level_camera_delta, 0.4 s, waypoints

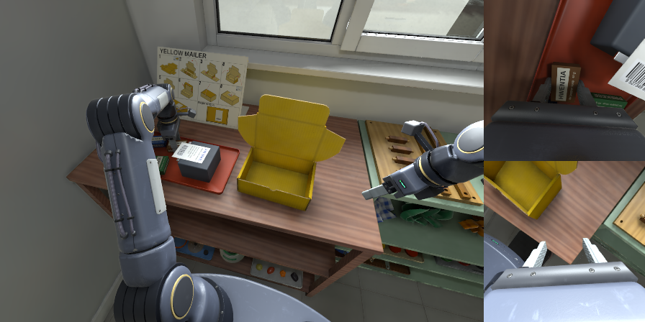R 341 418 285, -15 94 31, 90 0 44, 72. L -264 571 603, 0 100 0, 6 0 -100, 48. Base. Head 18 48. Camera 597, 0 74 67, 100 0 0

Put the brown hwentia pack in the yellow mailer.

R500500500 L534412484500496500498 B500500500 E499500
